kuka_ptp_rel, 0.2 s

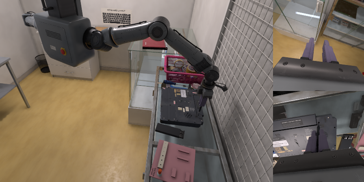R joints -29 118 -54 63 -7 51 -15, 208 -846 1086, 0 0 -100, -90 -44 0, 9. L joints 60 83 -64 123 -43 9 -105, 477 259 1164, 43 -61 -67, -82 -57 0, 26. Torso joints 544. Base. Camera -663 -917 1758, 68 42 -60, 53 -84 2

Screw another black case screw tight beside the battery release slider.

R: GRIP(0.3)
